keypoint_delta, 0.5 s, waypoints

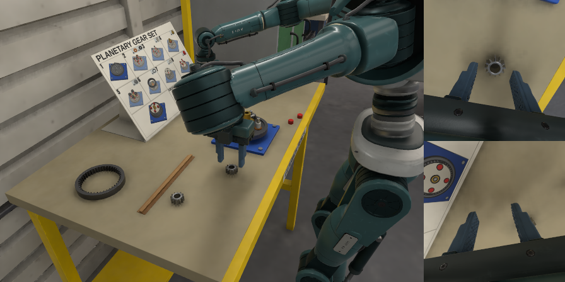R -39 519 1097, 0 100 0, 95 0 33, 50. L 29 521 694, 0 100 0, 90 0 -44, 49. Base. Camera 563, -2 55 83, 100 4 0

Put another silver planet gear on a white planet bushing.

R500500500 L501522498498501497502501504 B500500500
